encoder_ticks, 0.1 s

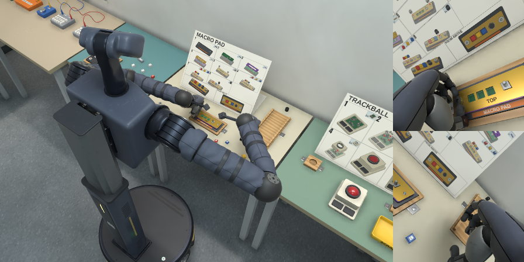R joints 22 76 -43 127 43 -53 43, 443 -297 72, 0 0 -100, 97 22 0, 32, tips 15 14 108, 16 79 109, 6 43 74, -10 40 66, -21 39 59. L joints 48 12 -82 105 13 -101 92, 451 -30 19, 0 0 -100, -98 -18 0, 9, tips 18 -30 107, 18 -64 108, 7 -44 73, -10 -40 65, -22 -39 58. Torso joints 698. Base. Camera -413 -671 1236, 50 37 -78, 59 -80 -1
2295,2911,1564,3488,2538,1450,2534,32,15,14,108,16,79,109,6,43,74,-10,40,66,-21,39,59,2597,2185,1115,3248,2190,897,3091,9,18,-30,107,18,-64,108,7,-44,73,-10,-40,65,-22,-39,58,698,0,0,2048

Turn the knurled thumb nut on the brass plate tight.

2295,2911,1564,3488,2539,1451,2534,32,15,15,108,16,79,109,6,43,74,-10,40,66,-21,39,59,2599,2185,1114,3247,2192,897,3088,7,18,-33,107,18,-61,108,7,-44,74,-10,-40,65,-21,-39,59,698,0,0,2048
